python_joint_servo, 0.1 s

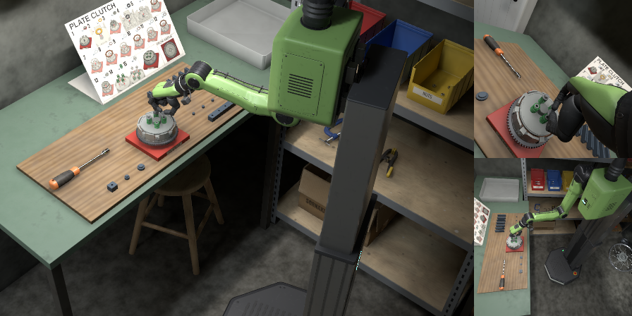R joints 6 4 95 -58 0, 543 -193 978, 11 -7 -99, 99 0 11, 0, tips 18 35 107, 19 56 108, 6 45 63, -10 43 56. Torso joints 928. Base. Camera -223 1238 2317, 24 -68 -69, -93 -37 4
arm.servo_j([0.103, 0.071, 1.656, -1.007, 0.006])
arm.gripper.move(0.000)
arm.move_thumb(0.018, 0.035, 0.107)
arm.move_index(0.019, 0.056, 0.108)
arm.move_middle(0.006, 0.045, 0.063)
arm.move_ring(-0.010, 0.043, 0.056)
torso.move(0.928)
base.move(0.000, 0.000, 0.000)

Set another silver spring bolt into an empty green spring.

arm.servo_j([0.069, 0.069, 1.663, -0.914, -0.058])
arm.move_thumb(0.018, 0.042, 0.103)
arm.move_index(0.020, 0.050, 0.104)
